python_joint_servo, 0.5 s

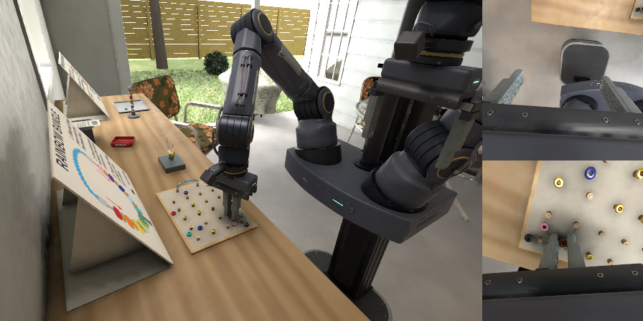R joints -11 51 16 92 -40 54 24, 480 -34 26, 0 0 -100, 45 -89 1, 12. L joints -25 -4 -11 100 -20 90 15, 341 244 305, 0 0 -100, 0 -100 0, 110. Torso joints 527. Base. Camera 765 431 466, -49 -74 -47, -85 53 5
right.servo_j([-0.193, 0.888, 0.278, 1.610, -0.698, 0.936, 0.420])
right.gripper.move(0.012)
left.servo_j([-0.439, -0.071, -0.188, 1.737, -0.352, 1.566, 0.270])
left.gripper.move(0.110)
torso.move(0.527)
base.move(0.000, 0.000, 0.000)

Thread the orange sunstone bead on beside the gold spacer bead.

right.servo_j([-0.074, 0.718, 0.322, 1.615, -0.630, 1.055, 0.352])
right.gripper.move(0.000)
left.servo_j([-0.439, -0.071, -0.187, 1.736, -0.352, 1.567, 0.270])
